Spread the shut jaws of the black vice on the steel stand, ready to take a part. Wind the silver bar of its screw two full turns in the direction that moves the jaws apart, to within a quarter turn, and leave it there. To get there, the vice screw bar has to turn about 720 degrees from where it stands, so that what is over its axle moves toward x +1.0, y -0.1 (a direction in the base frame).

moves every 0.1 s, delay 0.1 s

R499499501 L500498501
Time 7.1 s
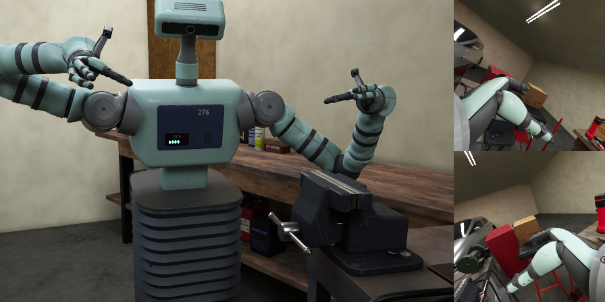C511 R446504436582538457456494411081t513490603i518589604m503590605e351498497 L561512464408511463466523591081t513510603i518411604m503411605e591570549

R499501501501499500500
R500504501501497499500 L499499501
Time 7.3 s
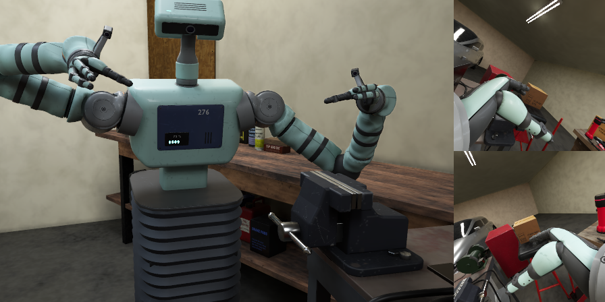C511 R446504436582539458456495410081t513490603i518589604m503590605e351499497 L561512464408511463466522591081t513510603i518411604m503411605e591569549

R500509499503494497500 L499499501
R501515498505491497500
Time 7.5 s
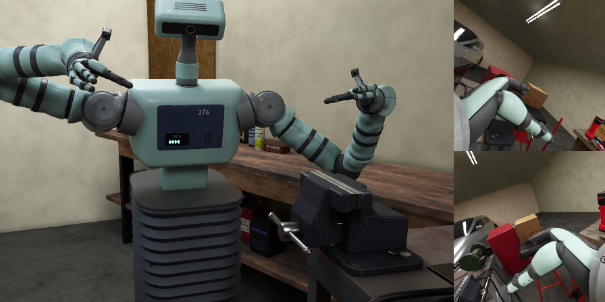C511 R447506436584538462460497408081t513490603i518589604m503590605e349505494 L561512464408510463466522591081t513510603i518411604m503411605e591570549

R503520496506490496500
R506524494508488495500
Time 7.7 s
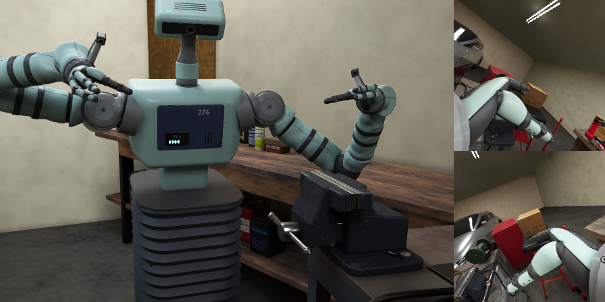C511 R447510436587537469466501406081t513490603i518589604m503590605e349509493 L561512464408511463466522591081t513510603i518411604m503411605e591570549

R508526493509488495500
R510525492509489495500
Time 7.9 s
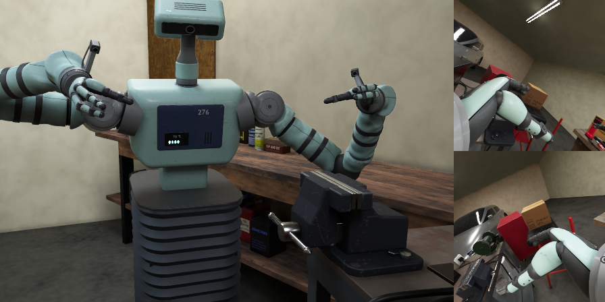C511 R450517434592535482477511403081t513490603i518589604m503590605e348517491 L561512464408511463466522591081t513510603i518411604m503411605e591570549

R512524491510489495500
R513524490510490496500e509520483
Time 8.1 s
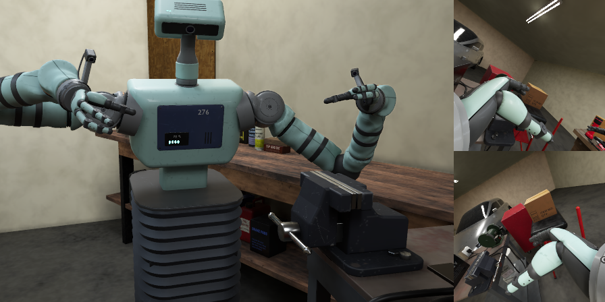C511 R453523432594532493486519403081t513490603i518589604m503590605e349520489 L561512464408511463466522591081t513510603i518411604m503411605e591570549

R515525489511490496500e511527480
R518526488511490495500
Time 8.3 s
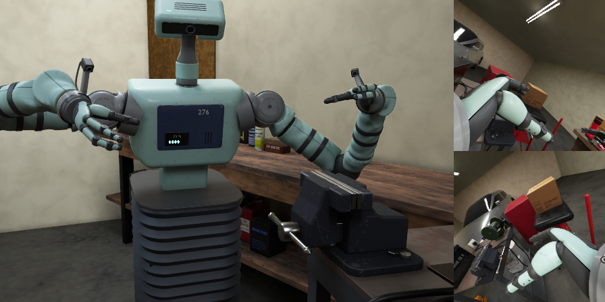C511 R456529429596529503494527404081t513490603i518589604m503590605e351526484 L561512464408511463466522591081t513510603i518411604m503411605e591569549

R520526487511491495500
R523526487512491495500
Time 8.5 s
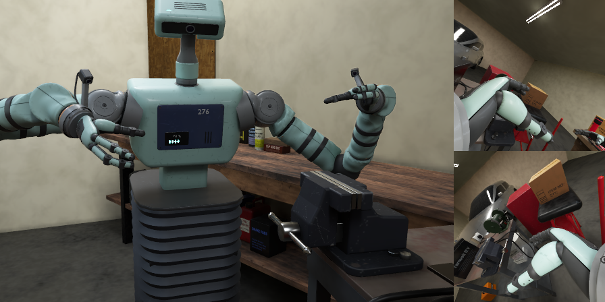C511 R461535426596524512503536407081t513490603i518589604m503590605e355533479 L561512464408511463466522591081t513510603i518411604m503411605e591569549

R527525487512491495500
R529525488511491494500
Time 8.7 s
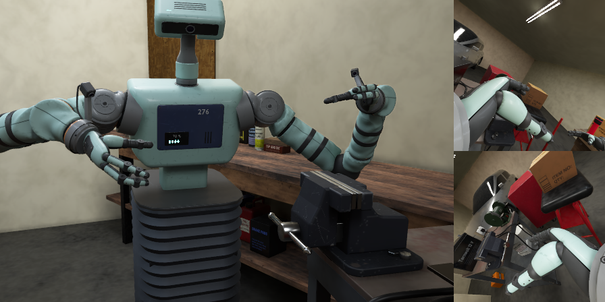C511 R467541423596519521511544411081t513490603i518589604m503590605e361540474 L561512464408511463466522591081t513510603i518411604m503411605e591569549

R531525489511491494500
R532524489510491494500
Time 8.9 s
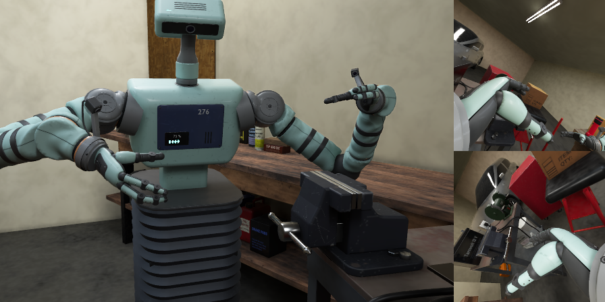C511 R474547421595511530520551416081t513490603i518589604m503590605e369547469 L561512464408511463466522591081t513510603i518411604m503411605e591569550

R533522490509491493500
R534521492508491492500
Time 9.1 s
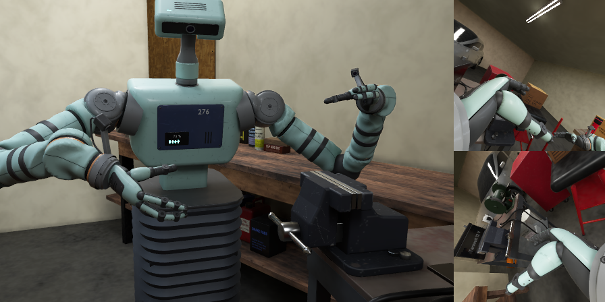C511 R480551419593506536527555421081t513490603i518589604m503590605e373551468 L561512464408511463466522591081t513510603i518411604m503411605e591569550

R534519495507491491500
R534517498506491491500
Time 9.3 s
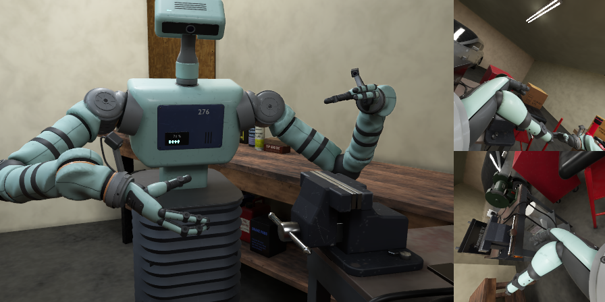C511 R489556417589495545539557428081t513490603i518589604m503590605e387560464 L561512464408511463466522591081t513510603i518411604m503411605e591569550

R531514500504491491500
R527511501502492491500
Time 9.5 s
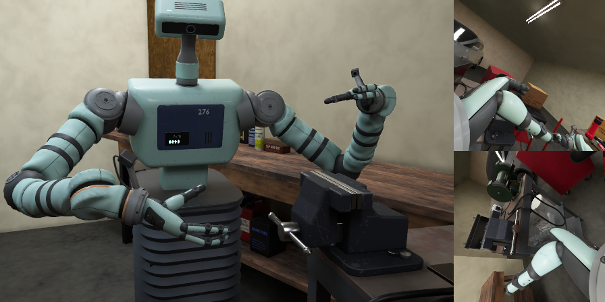C511 R495559417586489550547557432081t513490603i518589604m503590605e392563463 L561512464408511463466522591081t513510603i518411604m503411605e591569550

R521508502501494492500
R514504503501496494500
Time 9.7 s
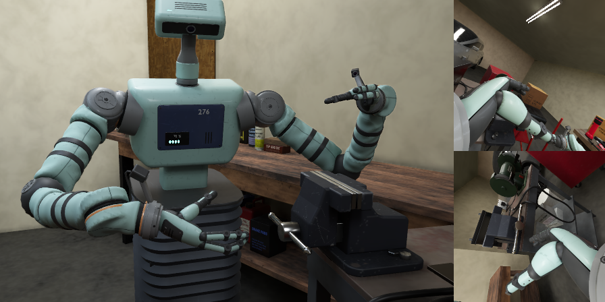C511 R502562417581481556556554437081t513490603i518589604m503590605e404568463 L561512464408511463466522591081t513510603i518411604m503411605e591569550

R507501503501498497500
R502499502
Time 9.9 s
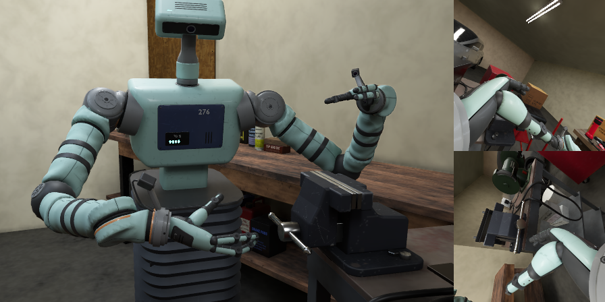C511 R504562418579478557559553439081t513490603i518589604m503590605e406569463 L561512464408510463466522591081t513510603i518411604m503411605e591569550

hold
hold
hold
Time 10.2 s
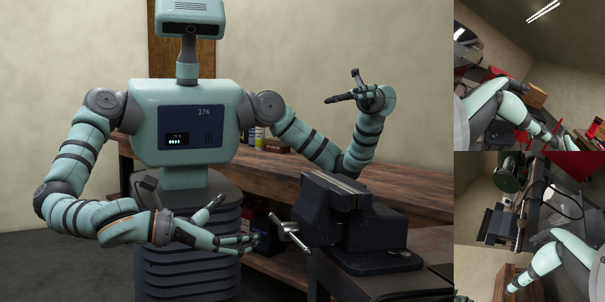C511 R504562418579479557559553438081t513490603i518589604m503590605e406569463 L561512464408510463466522591081t513510603i518411604m503411605e591570550

hold
R498498501
R497497501
hold
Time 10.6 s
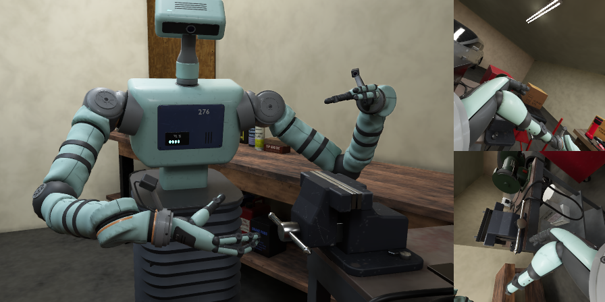C511 R504562418579479557558553438081t513490603i518589604m503590605e406569463 L561512464408510463466522591081t513510603i518411604m503411605e591570550

hold
hold
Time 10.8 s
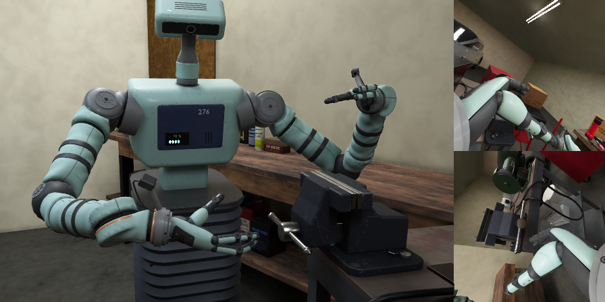C511 R504562418579479557558553438081t513490603i518589604m503590605e406569463 L561512464408510463466522591081t513510603i518411604m503411605e591570550

R509498504
R519498506
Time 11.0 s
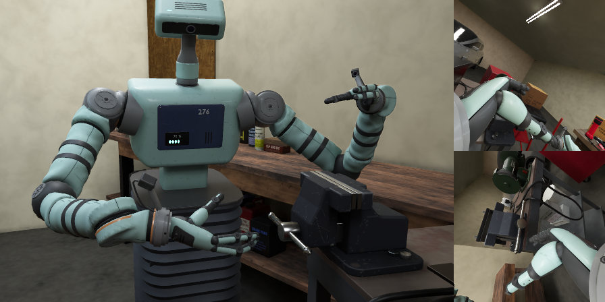C511 R505562418579479557558553438081t513490603i518589604m503590605e407569463 L561512464408511463466522591081t513510603i518411604m503411605e591570550

R521498506
R518497506
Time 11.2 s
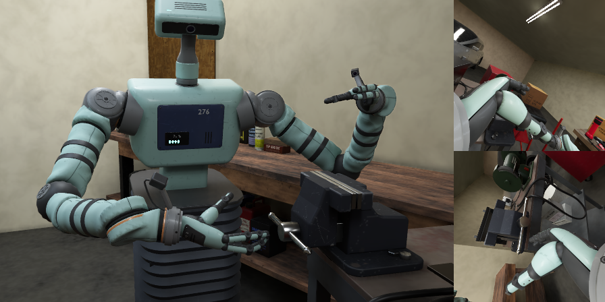C511 R510562419579479557559553438081t513490603i518589604m503590605e410569463 L561512464408510463466522591081t513510603i518411604m503411605e591570550

R512495506
R506494506500499499500
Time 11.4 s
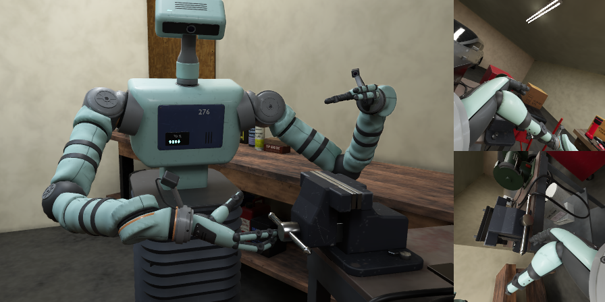C511 R514561421579479557559553438081t513490603i518589604m503590605e412569462 L561512464408510463466522591081t513510603i518411604m503411605e591570550

R502490506
R499485505
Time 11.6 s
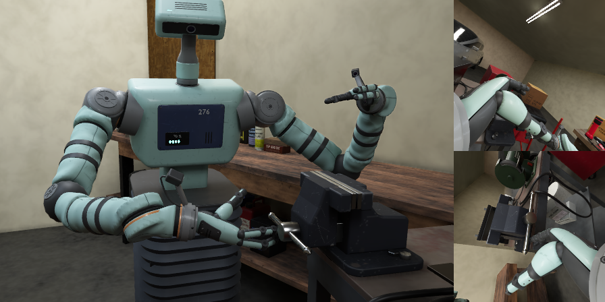C511 R514559422579478558560552439081t513490603i518589604m503590605e412568462 L561512464408510463466522591081t513510603i518411604m503411605e591570550

R497480503500500499500
R498475500501500498500
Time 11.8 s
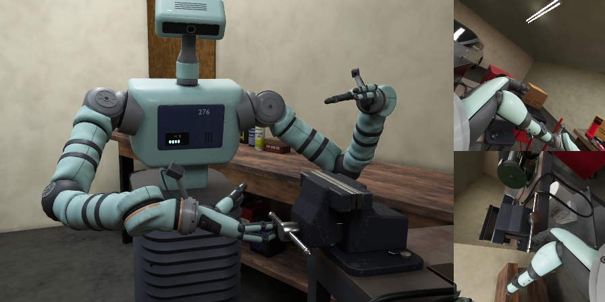C511 R514556422579478558560553439081t513490603i515592603m503590605e411567461 L561512464408510463466522591081t513510603i518411604m503411605e591570550

R500469493501501497500i503496502
R502466485500503497500
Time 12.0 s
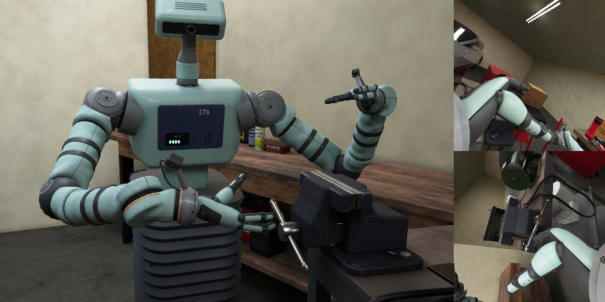C511 R514550421579476557560553440081t513490603i514592603m503590605e412565460 L561512464408510463466522591081t513510603i518411604m503411605e591569550

R505471476499505497500i504495502
R507481469499506497500
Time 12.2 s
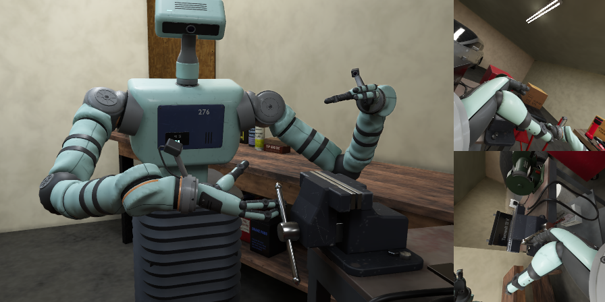C511 R515544415580474554559552438081t513490603i514588604m503590605e414561457 L561512464408510463466523591081t513510603i518411604m503411605e591569550

R508496466499507499500i505499501
R509508466499507500500i505501500
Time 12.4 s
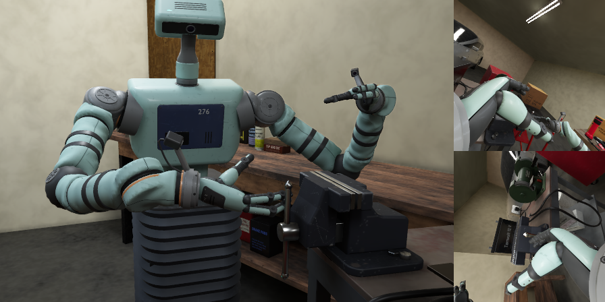C511 R517542410581473552557551436081t513490603i517586605m501585606e417559456 L561512465408510463466523591081t513510603i518411604m503411605e591569550

R508521470499506501500i501502500m502508499
R507531477499505502500i499502499m503513498
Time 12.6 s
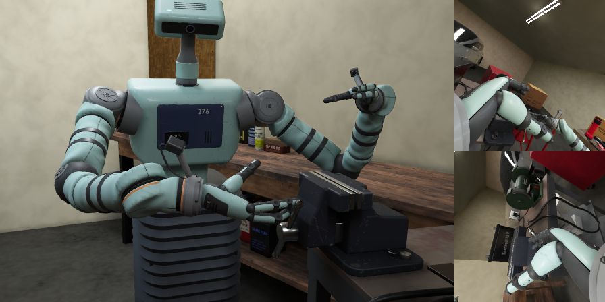C511 R519546401584474547553551433081t513490603i520588605m502578607e425556455 L561511465408511463466523591081t513510603i518411604m503411605e591569549

R504538489499503503500m503516497
R501541501499500504500m501518496
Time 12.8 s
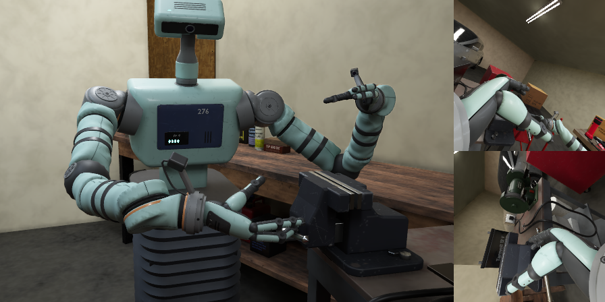C511 R520553398586476545551552431081t513490603i518586605m506582607e428556456 L561512464408511463466522591081t513510603i518411604m503411605e591570549

R497538513499498504500m500517495
R493531524499496503500m499514496
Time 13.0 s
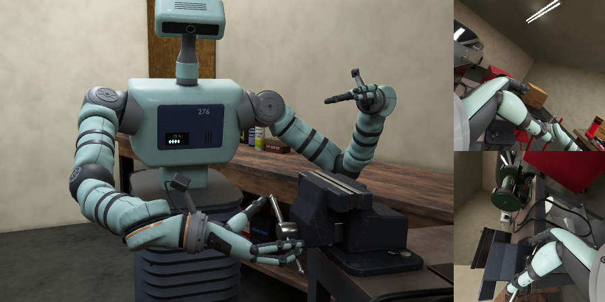C511 R520561400586478547550552431081t513489603i518586605m508590605e428560458 L561512464408510463466522591081t513510603i518411604m503411605e591570549

R489521532500494502500m497509497
R487510537500493501500m495504499
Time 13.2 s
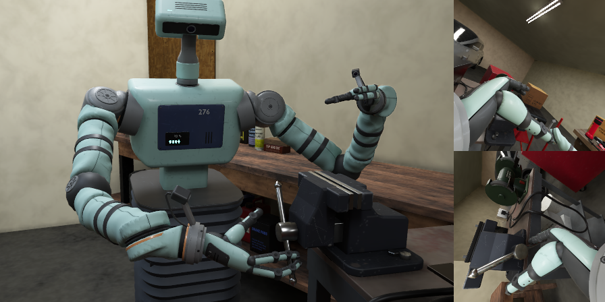C511 R518566406584480550552552433081t513489603i520589604m509598603e424565460 L561512464408510463466522591081t513510603i518411604m503411605e591570550

R487497538501493500500i497501500m495499500
R488484536501493499500m496495502
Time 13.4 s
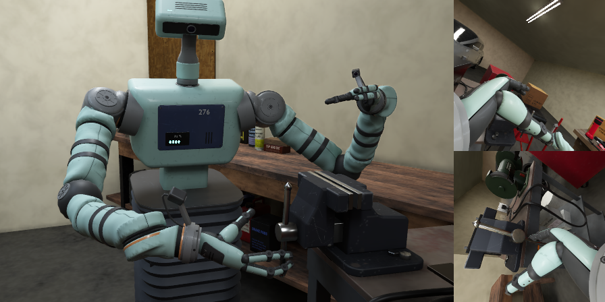C511 R515566413582480553555552435081t513489603i522595602m505599602e417569462 L561512464408510463466522591081t513510603i518411604m503411605e591570550

R490472530501494499500i495494502m498492502
R493464521502496498500i495488505m500493502
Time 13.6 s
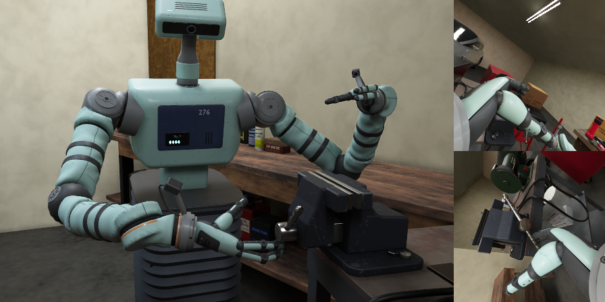C511 R513561419580479556558552437081t513489603i518602598m503594604e413569463 L561512464408510463466522591081t513510603i518411604m503411605e591570550

R497461508501498497500i497482507
R500460496501500496500i500478509
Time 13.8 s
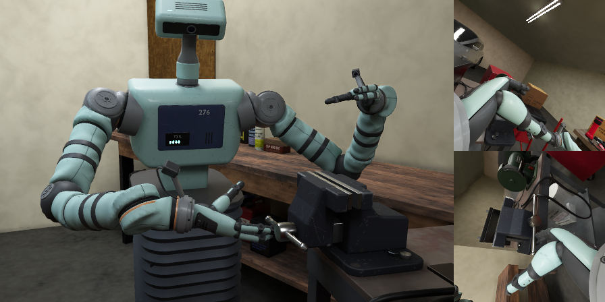C511 R513555420579477556559553439081t513489603i514603597m503591605e411568462 L561512464408510463466522591081t513510603i518411604m503411605e591570550

R503464486500502496500i504477510
R506472477499504497500i506478508
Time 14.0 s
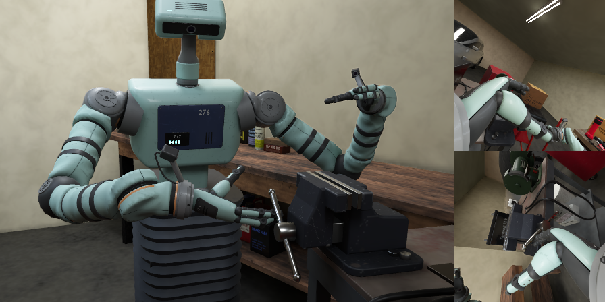C511 R513545417580474555559552439081t513489603i512588604m502590605e413563459 L561512464408510463466522591081t513510603i518411604m503411605e591569550

R508488469499506499500i506487504m501500500
R509501465499507499500i503501500m502501500
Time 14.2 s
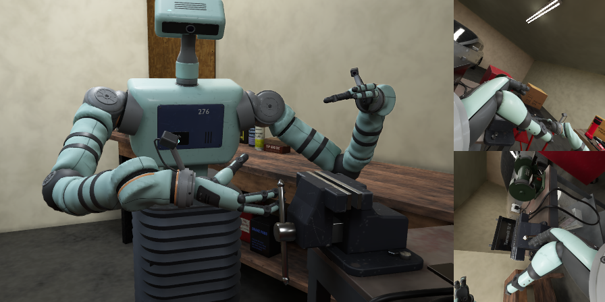C511 R515542411581474552557552436079t513490603i516577607m500584606e417559457 L561511465408510463466523591081t513510603i518411604m503411605e591569550

R509513466499507500500i501510498m504506499
R508525471499506501500i500511497m505511498
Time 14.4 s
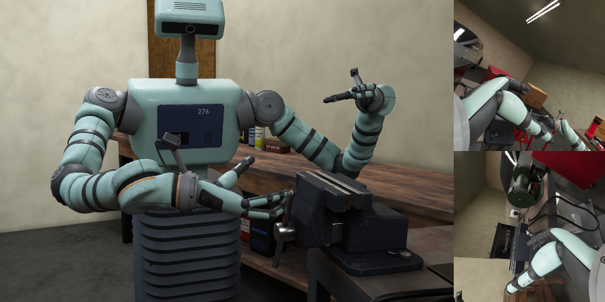C511 R517544403584474548554552433078t513490603i518582606m501579607e423557456 L561511465408511463466523591081t513510603i518411604m503411605e591569549

R506535482498504502500m503515498
R503541494498502503500m503517497
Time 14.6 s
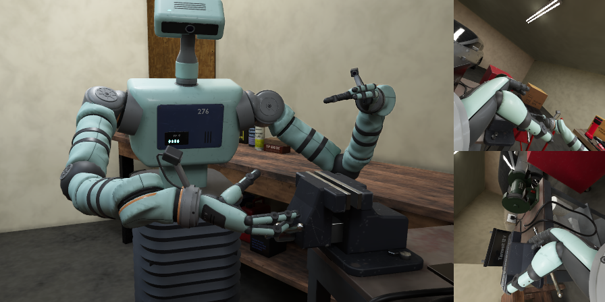C511 R518551398585475546552551431081t513490603i518588605m505579607e427557456 L561512464408511463466523591081t513510603i518411604m503411605e591569549

R499540506499499504500m500519496
R495536517500497504500i500501500m500515496
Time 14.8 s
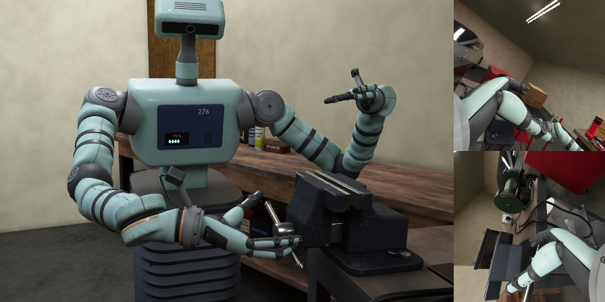C511 R518559399586478546551552431081t513490603i518589604m508588606e428559457 L561512464408510463466522591081t513510603i518411604m503411605e591570549

R491528528500495503500m497512496
R488518534500494501500m495507497e476522510
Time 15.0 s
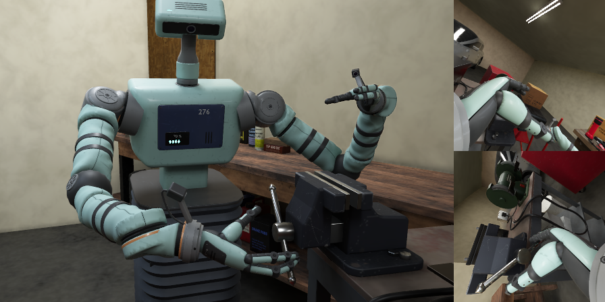C511 R517565404585480549552552432081t513490603i518590604m509596604e425564460 L561512464408510463466522591081t513510603i518411604m503411605e591570550

R487505536500493501500m494502499
R487494537501493500500i498497501m494498501
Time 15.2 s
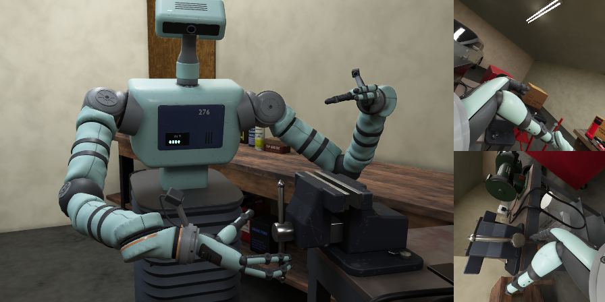C511 R515566411583480553554552434081t513489603i521595602m505599602e418568462 L561512464408510463466522591081t513510603i518411604m503411605e591570550

R490486531501494499500i496493503m497496502
R493483523501495499500i496489504m499493502
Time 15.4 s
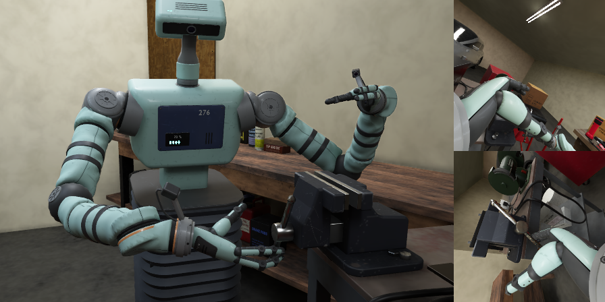C511 R513564417581479555557552436081t513489603i520597601m502597603e413570463 L561512464408510463466522591081t513510603i518411604m503411605e591570550

R495485516i496488505m501493502
R496488511501498499500i498487505
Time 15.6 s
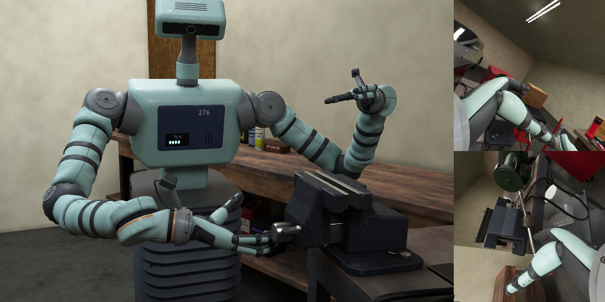C511 R512560420579479557558552438081t513489603i517593602m503592604e411569463 L561512464408510463466522591081t513510603i518411604m503411605e591570550

R498493506i499489504m501497501
R499497503500499500500i500490503
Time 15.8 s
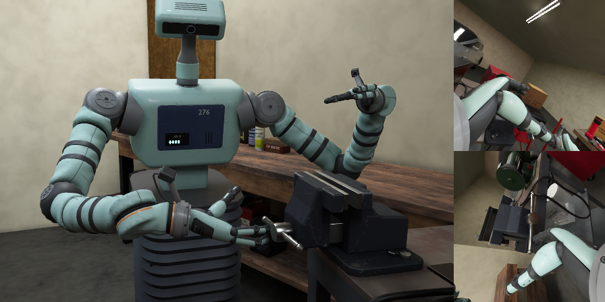C511 R511559421579478557559552439081t513489603i516590604m503591605e411569463 L561512464408510463466522591081t513510603i518411604m503411605e591570550

R499499502i501494502
Ri501497501
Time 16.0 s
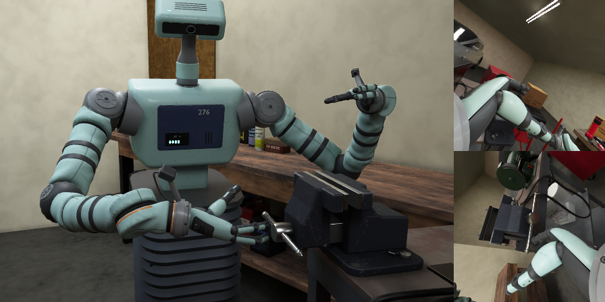C511 R511559421579478558559552439081t513490603i516584606m504590605e411569463 L561512464408510463466522591081t513510603i518411604m503411605e591570550

Ri502499500
R498499501i502500500
R495500500i502501500
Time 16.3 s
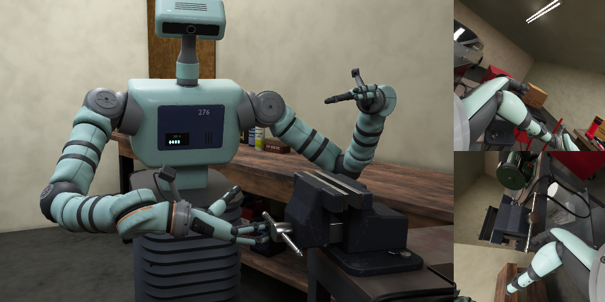C511 R511559421579478558559552439081t513490603i517584606m504590605e411569463 L561512464408510463466522591081t513510603i518411604m503411605e591570550

R491501498i501503499
R482502495i501504499
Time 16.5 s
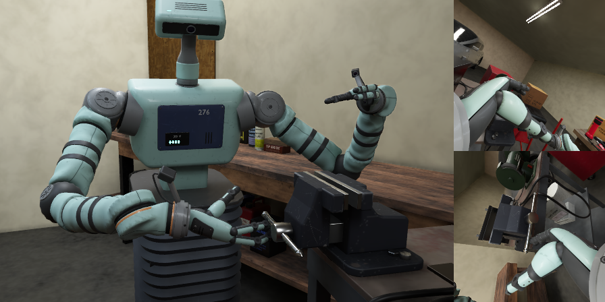C511 R510560421579478558559552439081t513490603i518584606m504590605e410569463 L561512464408510463466522591081t513510603i518411604m503411605e591570550

R472502493i500504499
R465501492i500504499
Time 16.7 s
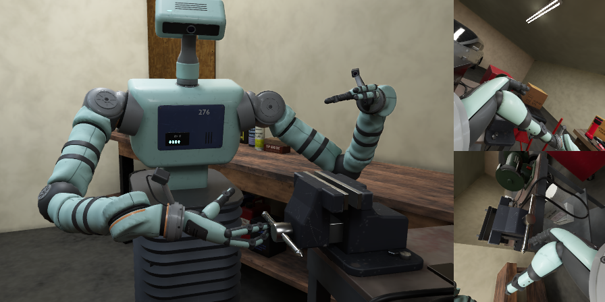C511 R506560419579478558559552439081t513490603i518585606m504590605e406570464 L561512464408510463466522591081t513510603i518411604m503411605e591570550

R462500491i500503499
R466499492500500500500
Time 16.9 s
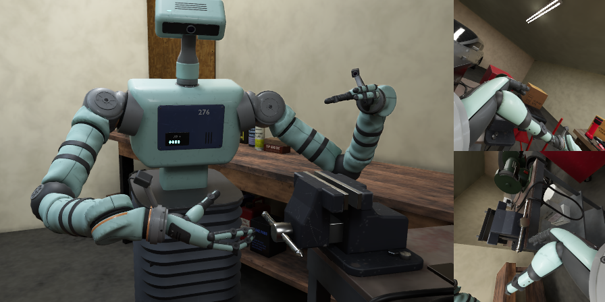C511 R500561418579478558559552439081t513490603i518587605m504590605e404570464 L561512464408510463466522591081t513510603i518411604m503411605e591570550

R474498495
R485498498
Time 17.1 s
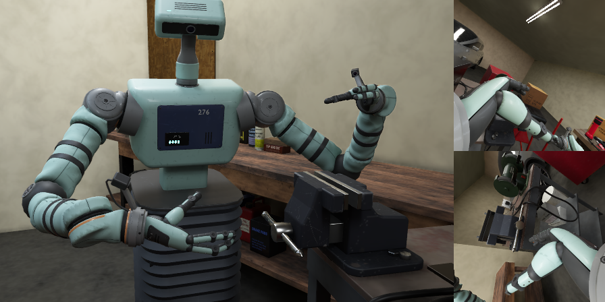C511 R491561416579478557559552439081t513490603i518589604m504590605e398569465 L561512464408510463466522591081t513510603i518411604m503411605e591570550

R495499500
hold
